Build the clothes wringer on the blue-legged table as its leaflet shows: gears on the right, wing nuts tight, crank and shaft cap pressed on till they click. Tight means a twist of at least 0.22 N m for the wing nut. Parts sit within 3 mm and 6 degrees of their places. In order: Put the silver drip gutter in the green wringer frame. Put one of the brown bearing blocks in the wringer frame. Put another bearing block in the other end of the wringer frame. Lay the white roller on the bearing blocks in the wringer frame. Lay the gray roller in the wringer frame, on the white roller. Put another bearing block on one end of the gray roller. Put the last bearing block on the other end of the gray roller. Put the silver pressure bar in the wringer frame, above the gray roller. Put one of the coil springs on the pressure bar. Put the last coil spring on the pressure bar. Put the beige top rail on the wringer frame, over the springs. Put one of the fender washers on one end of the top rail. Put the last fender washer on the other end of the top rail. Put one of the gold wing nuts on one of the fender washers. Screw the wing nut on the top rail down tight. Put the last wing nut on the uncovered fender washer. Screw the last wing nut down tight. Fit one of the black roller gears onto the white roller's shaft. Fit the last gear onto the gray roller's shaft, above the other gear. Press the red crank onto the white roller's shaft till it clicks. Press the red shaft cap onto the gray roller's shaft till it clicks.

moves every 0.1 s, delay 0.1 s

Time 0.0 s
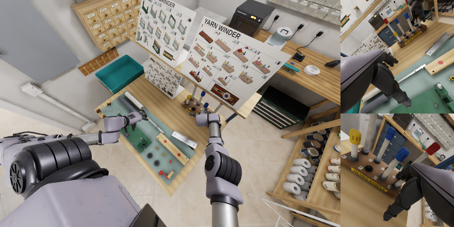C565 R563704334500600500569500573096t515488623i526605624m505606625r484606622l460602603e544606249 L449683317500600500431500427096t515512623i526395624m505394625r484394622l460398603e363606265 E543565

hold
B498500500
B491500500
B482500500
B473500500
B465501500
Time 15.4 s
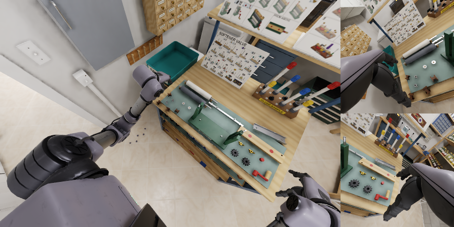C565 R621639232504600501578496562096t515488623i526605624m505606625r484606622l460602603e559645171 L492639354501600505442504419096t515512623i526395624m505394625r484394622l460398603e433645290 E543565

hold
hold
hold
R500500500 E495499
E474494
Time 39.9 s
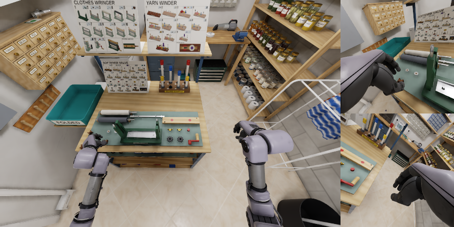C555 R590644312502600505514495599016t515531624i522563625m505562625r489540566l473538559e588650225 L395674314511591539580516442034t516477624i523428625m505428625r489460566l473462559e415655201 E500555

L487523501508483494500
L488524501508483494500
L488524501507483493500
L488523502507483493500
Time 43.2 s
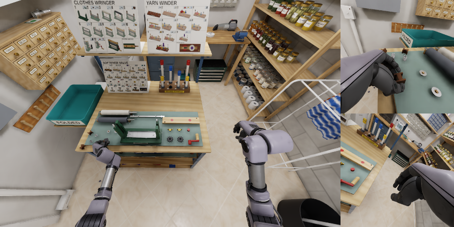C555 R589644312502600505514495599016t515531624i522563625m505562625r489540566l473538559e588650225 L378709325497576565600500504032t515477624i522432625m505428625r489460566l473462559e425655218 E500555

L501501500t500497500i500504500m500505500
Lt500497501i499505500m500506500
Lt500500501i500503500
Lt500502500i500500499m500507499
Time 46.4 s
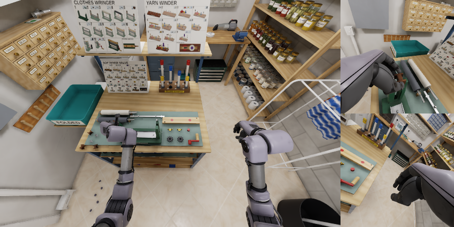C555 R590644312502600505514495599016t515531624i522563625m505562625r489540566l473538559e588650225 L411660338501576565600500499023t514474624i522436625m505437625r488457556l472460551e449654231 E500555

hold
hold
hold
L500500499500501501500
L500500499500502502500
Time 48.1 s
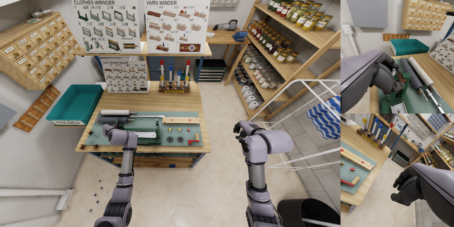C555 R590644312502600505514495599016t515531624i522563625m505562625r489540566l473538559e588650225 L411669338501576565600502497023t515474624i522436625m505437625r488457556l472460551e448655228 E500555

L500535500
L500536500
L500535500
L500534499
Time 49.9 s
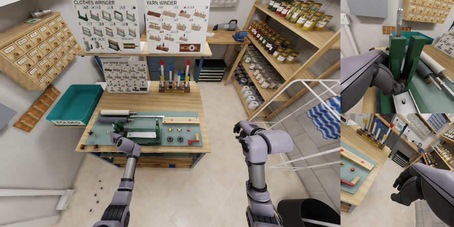C555 R590644312502600505514495599016t515531624i522563625m505562625r489540566l473538559e588650225 L411694338501576565600502497027t514476624i522434625m505435625r488457556l472460551e446656225 E500555

Lt500501500i500497500m500495500r500502505l500501504
Lt501499500i500498500m500497500r500503506l500501504
L500495496t501498500r500502506l500501505
L500486488r500501505l500501504
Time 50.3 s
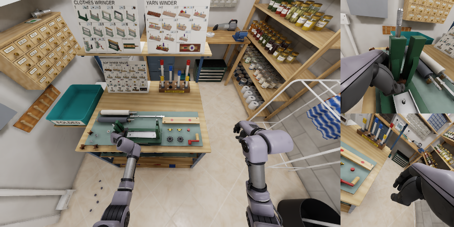C555 R590644312502600505514495599016t515531624i522563625m505562625r489540566l473538559e588650225 L411694338501576565600502497034t515479624i523430625m505429626r489459560l473461555e446656225 E500555

L500480478500502500500l500501503
L500480471501505500500r500500502l500501502
L499486470501510500500t500502500i500497500m500498500r500500501
L498496472500515500500
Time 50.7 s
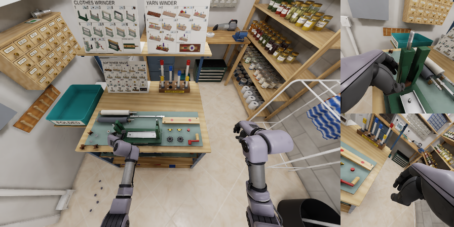C555 R590644312502600505514495599016t515531624i522563625m505562625r489540566l473538559e588650225 L411687330503575566600502494033t515477624i523429625m505429626r489460565l473462559e446658216 E500555

L496503477500518500500t500502500
L494505481500518500500
L492505484500518500500
L489506487500518500500
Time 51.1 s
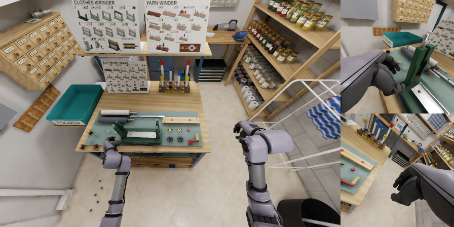C555 R590644312502600505514495599016t515531624i522563625m505562625r489540566l473538559e588650225 L410687320518575563596502471038t515479624i523426625m505427626r489460566l473463559e438660201 E500555

L488506490500518499500
L488505492500519499500
L490504493500519499500
L492504493500518499500
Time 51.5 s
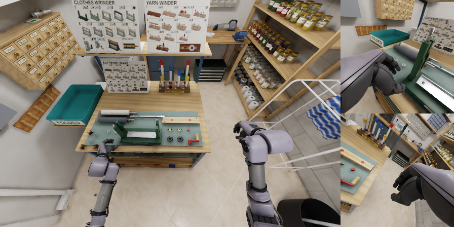C555 R589644312502600505514495599016t515531624i522563625m505562625r489540566l473538559e588650225 L406690315534575557585501447038t515479624i523426625m505427626r489460566l473463559e423657193 E500555

L494504493499518500500
L495504494499518500500
L495503494499517501500
L495502495499515501500
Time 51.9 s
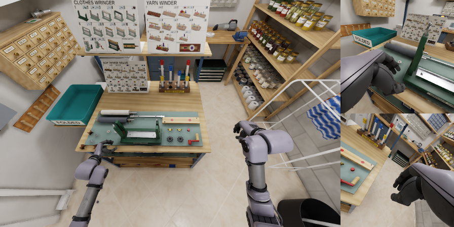C555 R589644312502600505514495599016t515531624i522563625m505562625r489540566l473538559e588650225 L404692312548575545568501426038t515479624i523426625m505427626r489460566l473463559e408651190 E500555

L497501496499510500500
L498500498500505500500
hold
L500500500
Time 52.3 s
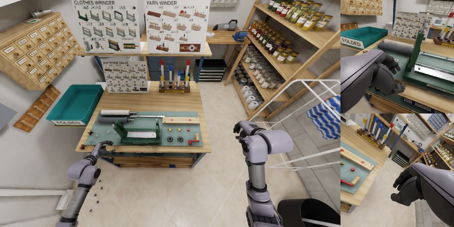C555 R589644312502600505514495599016t515531624i522563625m505562625r489540566l473538559e588650225 L403692310554576537556501417038t515479624i523426625m505427626r489460566l473463559e400647190 E500555

hold
B501503499
B502509497
B504518493
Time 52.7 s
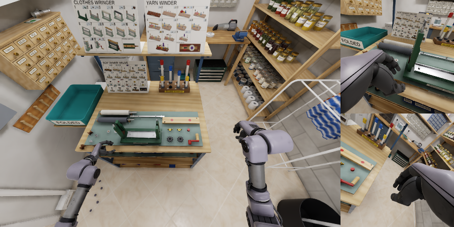C555 R589644312502600505514495599016t515531624i522563625m505562625r489540566l473538559e588650225 L403692310554576537555501417038t515479624i523426625m505427626r489460566l473463559e400647190 E500555

B507529489
B510539486
B511546483
B513554480
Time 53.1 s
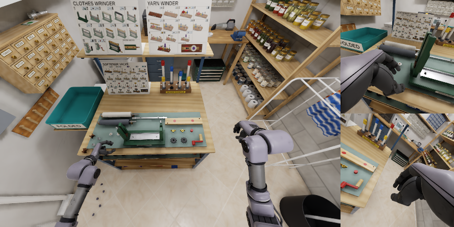C555 R587634314502600505514495599016t515531624i522563625m505562625r489540566l473538559e587641227 L400683313554576537555501417038t515479624i523426625m505427626r489460566l473463559e400638192 E500555

B515560477
B517564476
B517566475
L501500500 B517568474
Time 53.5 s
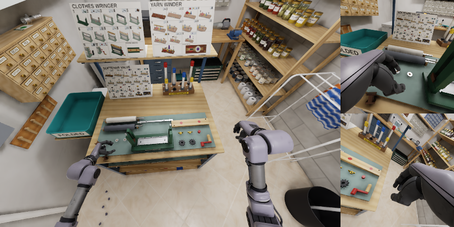C556 R585643312502600505515495599016t515531624i522563625m505562625r489540566l473538559e585650225 L398692313554576536554501416038t515479624i523426625m505427626r489460566l473463559e397647191 E500555

B518569474
B518568474
B517565475
B516562476
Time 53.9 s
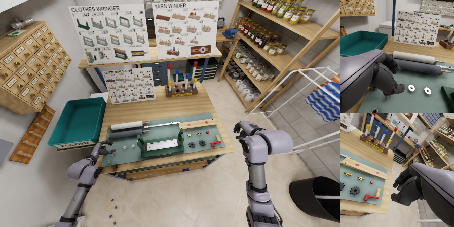C555 R582642313502600505515495599016t515531624i522563625m505562625r489540566l473538559e583648226 L396690313554576537555501416038t515479624i523426625m505427626r489460566l473463559e396645191 E500555

B513554480
B512549482
B510540485
B508532488
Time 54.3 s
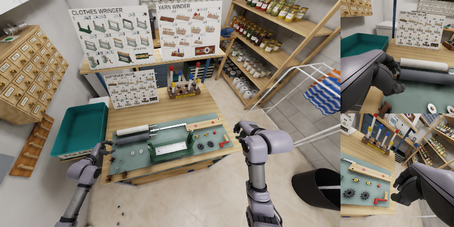C555 R587640313502600505515495599016t515531624i522563625m505562625r489540566l473538559e587646226 L401688313554576536555501416038t515479624i523426625m505427626r489460566l473463559e399643192 E500555

B505523491
B503513495
hold
hold
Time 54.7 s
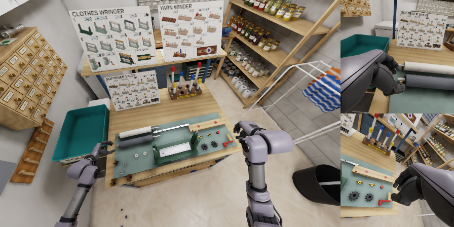C555 R588643313502600505514495599016t515531624i522563625m505562625r489540566l473538559e587650226 L402692311554576537555501417038t515479624i523426625m505427626r489460566l473463559e399647191 E500555

hold
hold
hold
hold
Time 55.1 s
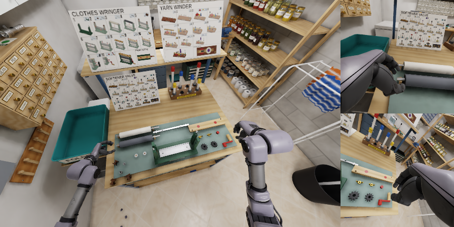C555 R588643313502600505514495599016t515531624i522563625m505562625r489540566l473538559e587650226 L402692311554576537555501417038t515479624i523426625m505427626r489460566l473463559e399647191 E500555

L499501497500505500500
L497503494500510500500
L495504491500515500500
L495504490499517500500
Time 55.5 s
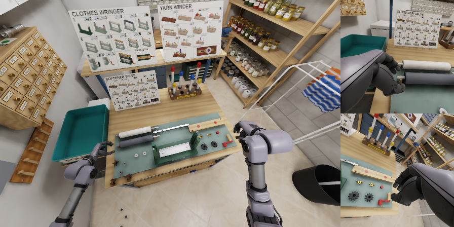C555 R588643313502600505514495599016t515531624i522563625m505562625r489540566l473538559e587650226 L401693309557576532547501412038t515479624i523426625m505427626r489460566l473463559e396645191 E500555

L495504490499518500500
L495504489499518500500
L495504489499518500500
L496504489499518499500
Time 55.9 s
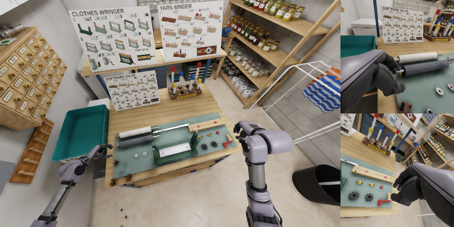C555 R588643313502600505514495599016t515531624i522563625m505562625r489540566l473538559e587650226 L400694304563576516524501403038t515479624i523426625m505427626r489460566l473463559e386637194 E500555

L495504490500518499500
L495504490500519500500
L496504490499519500500
L496504490499518500500
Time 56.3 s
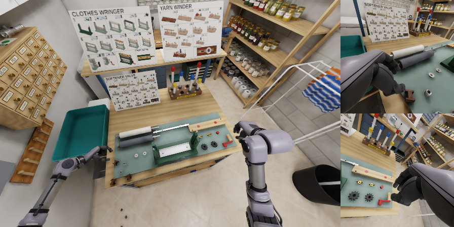C555 R589643313502600505514495599016t515531624i522563625m505562625r489540566l473538559e587650226 L398696299565576499498501400038t515479624i523426625m505427626r489460566l473463559e382633200 E500555

L496504490499518500500
L496504489499518500500
L497503491500516499500
L498503492500513500500
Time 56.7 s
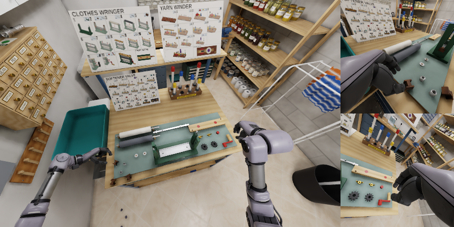C555 R589643313502600505514495599016t515531624i522563625m505562625r489540566l473538559e586650226 L397698295563576482473500404038t515479624i523426625m505427626r489460566l473463559e382634208 E500555

L499502496499508500500
L500501499499503500500
hold
L500500499
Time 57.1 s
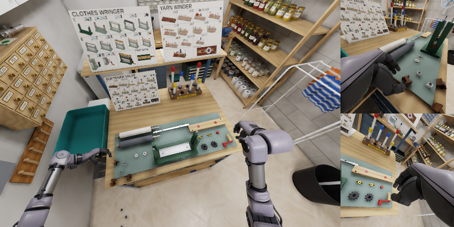C555 R588643313502600505514495599016t515531624i522563625m505562625r489540566l473538559e586650226 L396699293561576476464500407038t515479624i523426625m505427626r489460566l473463559e384634212 E500555

L501501499
L510504498500499500500
L520507497
L524512495500498500500
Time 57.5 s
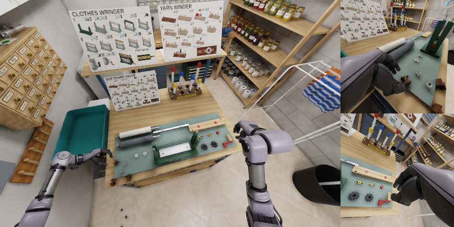C555 R588643313502600505514495599016t515531624i522563625m505562625r489540566l473538559e587650226 L399700292561576477464500407038t515479624i523426625m505427626r489460566l473463559e384635211 E500555

L521516496
L512519497
L504518499
L500511500
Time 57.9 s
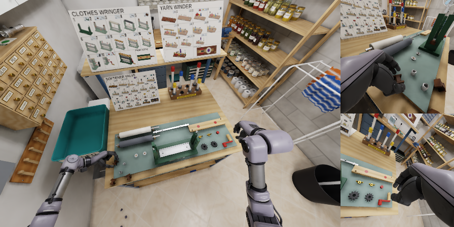C555 R589643313502600505514495599016t515531624i522563625m505562625r489540566l473538559e586650226 L406706291561576477466500406038t515479624i523426625m505427626r489460566l473463559e389639208 E500555

hold
L500501500
Lm500499500
Lt500498500i500501500m500501500
Lt500495500i500504500m500504500
hold
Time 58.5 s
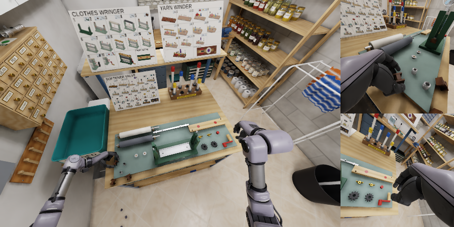C555 R589643313502600505514495599016t515531624i522563625m505562625r489540566l473538559e587650226 L406708291562576478465500406037t515479624i523427625m505428625r489460566l473463559e390641210 E500555

Lt500496500i500504500m500505500
Lt500496500i500504500m500505500
Li500504500m500505500
Lt500496500i500504500m500506499
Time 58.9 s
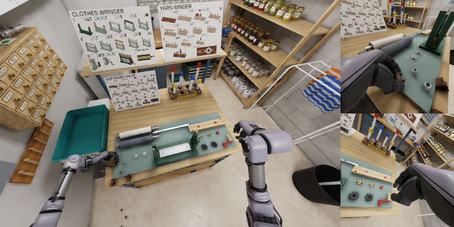C555 R589643313502600505514495599016t515531624i522563625m505562625r489540566l473538559e587650226 L406708291562576478466501406028t515473624i522432625m505430626r489460566l473463559e390641210 E500555

Lt500501500i500499500m500507499
Li500499500
Lt500496499i500503499m500502499
Lt501489497i499506499m500504498r500499498l500500498
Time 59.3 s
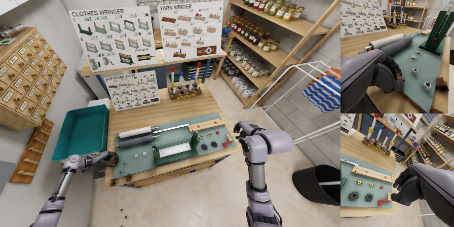C555 R589643313502600505514495599016t515531624i522563625m505562625r489540566l473538559e587650226 L406708291561576478466501406026t515474625i522432625m505433626r489460566l473463559e390641210 E500555

Lt501484496i499508499m500506498r500500497
L499499499i499507498r500500497l500500497
L499488499i499508498m500507498r500500497
L500474500500499501500t501489497i499507498m500506498r500500497l500500498
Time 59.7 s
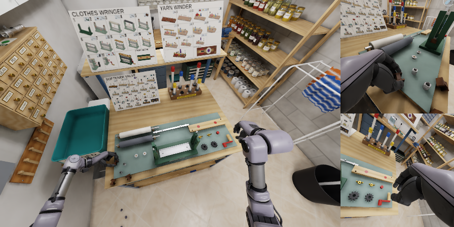C555 R589643313502600505514495599016t515531624i522563625m505562625r489540566l473538559e587650226 L406708291561576478466500406023t515471624i522433626m505433625r489460563l473463557e390640209 E500555

L500462505501497505500t501491498i500505499m500505498r500500497l500500498
L502458509501494509500i500506499r500499497l500500498
L505455512502492513500t502489497m500506498r500499497l500499498
L506457513502490514500t502487497i499507498l500499498
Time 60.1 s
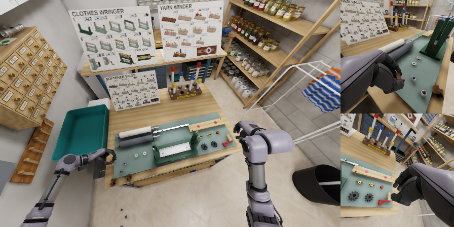C555 R589643313502600505514495599016t515531624i522563625m505562625r489540566l473538559e587650226 L406694293557580481470499405023t515471624i522434625m505433625r489459559l473462554e383634202 E500555

L507458515503490515500t502486496m500506498r500499498l500499498
L507459516503490515500t501486496
L507458516503490515500r500499499l500499499
L506459515503489515500i499508498
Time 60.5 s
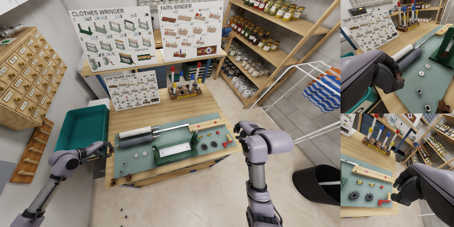C555 R589643313502600505514495599016t515531624i522563625m505562625r489540566l473538559e587650226 L408677299540591491484497401023t515471624i522434625m505433625r488458556l473461552e378629198 E500555

L505460515503489515500
L506459516503489516500
L505460516503490516500
L505460516502490516500
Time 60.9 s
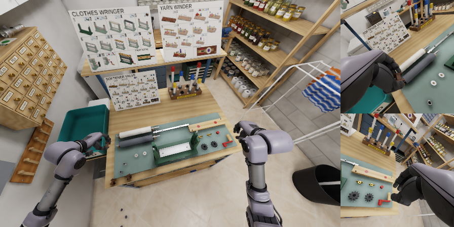C555 R588643313502600505514495599016t515531624i522563625m505562625r489540566l473538559e587650226 L409660306519598500500500400023t515471624i522434625m505433625r488458556l472461551e386637205 E500555

L505465514501491514500
L506472511501493511500
L504484506500496507500
L501495502
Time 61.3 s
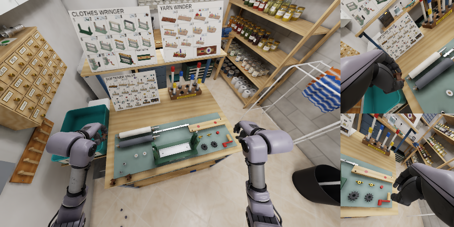C555 R589643313503600505514495599016t515531624i522563625m505562625r489540566l473538559e586650226 L410645312500600505513505401023t515471624i522434625m505433625r488458556l472461551e408649222 E500555

Lt502489497i499507498m500505498r500499500l500499499
L500501500t501491498i500505499m500504499
hold
hold
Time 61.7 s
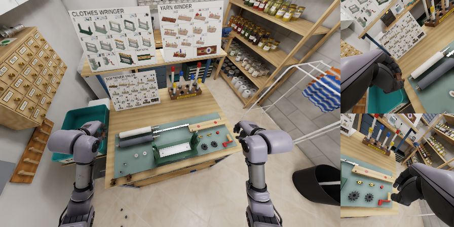C555 R589643313502600505514495599016t515531624i522563625m505562625r489540566l473538559e587650226 L410643312497600504514505401023t515471624i522434625m505433625r488457556l472460551e412650226 E500555

L501500500
hold
L501501500
hold
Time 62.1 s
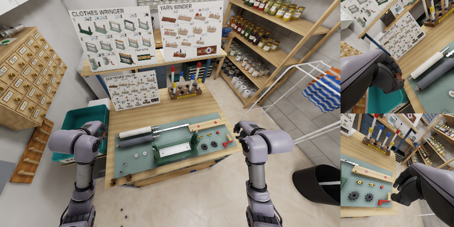C555 R589643313502600505514495599016t515531624i522563625m505562625r489540566l473538559e587650226 L411643313497600504514505401023t515471624i522433626m505433625r488457556l472460551e413650226 E500555

hold
hold
B499497498
B497489490
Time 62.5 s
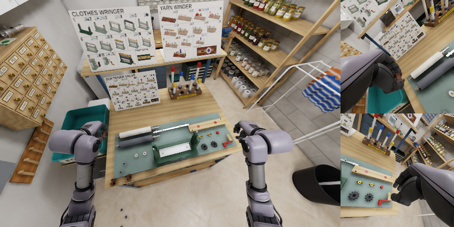C555 R589643313502600505514495599016t515531624i522563625m505562625r489540566l473538559e587650226 L411644312497600504514504401023t515471624i522433626m505433625r488457556l472460551e413650226 E500555

B495478478
B492467466
B489457457
B485447448
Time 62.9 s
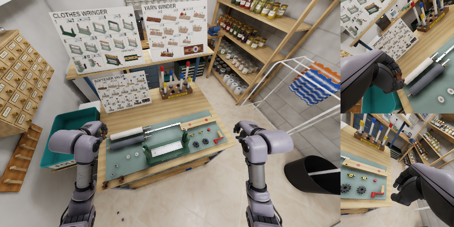C556 R594640312502600505515495599016t515531624i522563625m505562625r489540566l473538559e589647227 L417641314497600504513504401023t515471624i522433626m505433625r488457556l472460551e415647226 E500555

B483441441
B482436436
B482435435
B481434433
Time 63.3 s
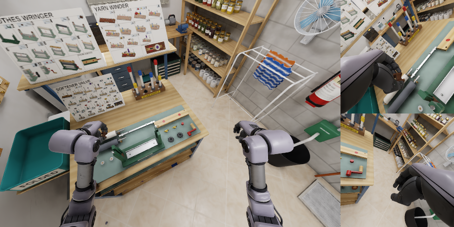C555 R596640310502600505517495598016t515531624i522563625m505562625r489540566l473538559e588647226 L419641315497600504511504401023t515471624i522433626m505433625r488457556l472460551e415647227 E500555

L501500499 B481436435
L500500499 B483441441
B485447447
B488455454
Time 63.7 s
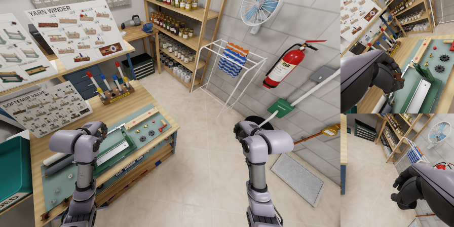C556 R596638310502600505517495598016t515531624i522563625m505562625r489540566l473538559e588645225 L418639315497600504511504401023t515471624i522433626m505433626r488457556l472460551e415645227 E500555

B491464464
B494474474
B497487486
hold
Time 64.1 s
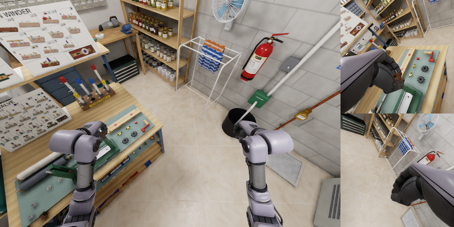C555 R591639312502600505515495599016t515531624i522563625m505562625r489540566l473538559e587646225 L413640314497600504513504401023t515471624i522433626m505433625r488457556l472460551e413647227 E500555

hold
hold
hold
hold
